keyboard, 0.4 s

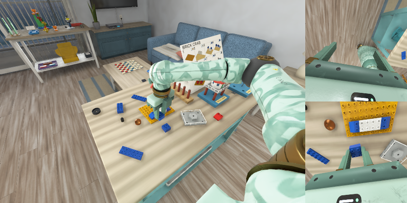R 34 417 378, 0 100 0, 75 0 66, 30. L -553 215 55, 0 100 0, 83 0 56, 110. Base. Camera 1278, 0 67 74, 100 0 0

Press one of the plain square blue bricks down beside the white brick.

R> d11 f5 w94 e5 x30
